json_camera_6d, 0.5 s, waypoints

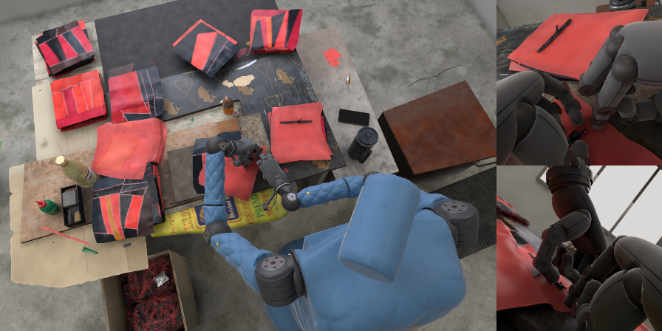R 46 -10 1337, -28 -28 92, -35 -86 -37, 0, tips 24 44 80, 23 47 124, 6 44 75, -13 40 67. L 16 -19 1350, 25 58 78, -66 69 -30, 7, tips 17 -30 108, 25 -63 109, 6 -44 75, -13 -40 67. Camera 1267, -2 -36 -93
{"right": {"position": [0.046, -0.010, 1.337], "rotation": [-0.894, 0.423, -0.147, -0.347, -0.862, -0.369], "gripper": 0.000, "thumb": [0.024, 0.044, 0.080], "index": [0.023, 0.047, 0.124], "middle": [0.006, 0.044, 0.075], "ring": [-0.013, 0.040, 0.067]}, "left": {"position": [0.016, -0.019, 1.350], "rotation": [0.710, 0.438, -0.552, -0.659, 0.691, -0.298], "gripper": 0.007, "thumb": [0.017, -0.030, 0.108], "index": [0.025, -0.063, 0.109], "middle": [0.006, -0.044, 0.075], "ring": [-0.013, -0.040, 0.067]}}

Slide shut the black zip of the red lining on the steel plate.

{"right": {"position": [0.048, -0.007, 1.344], "rotation": [-0.894, 0.425, -0.139, -0.354, -0.863, -0.359], "gripper": 0.000, "thumb": [0.023, 0.044, 0.080], "index": [0.022, 0.037, 0.120], "middle": [0.006, 0.044, 0.075], "ring": [-0.013, 0.040, 0.067]}, "left": {"position": [0.016, -0.019, 1.350], "rotation": [0.709, 0.439, -0.552, -0.659, 0.691, -0.297], "gripper": 0.000, "thumb": [0.017, -0.037, 0.108], "index": [0.024, -0.054, 0.109], "middle": [0.006, -0.044, 0.075], "ring": [-0.013, -0.040, 0.067]}}
